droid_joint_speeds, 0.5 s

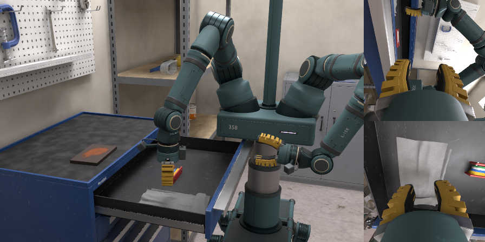R joints -20 61 -44 96 31 34 41, 573 -253 86, 0 -1 -100, -95 -30 0, 40. L joints 22 63 7 119 -109 -69 90, 413 12 159, 0 -100 9, 0 9 100, 52. Torso joints 222. Camera 1574 128 604, -91 -30 -29, -32 95 0

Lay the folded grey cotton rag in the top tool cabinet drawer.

[0.12, -0.04, 0.31, 0.06, -0.41, -0.19, -0.89, 0.73, 0.00, 0.00, 0.00, 0.00, 0.00, 0.00, 0.00, 0.42, 0.001]
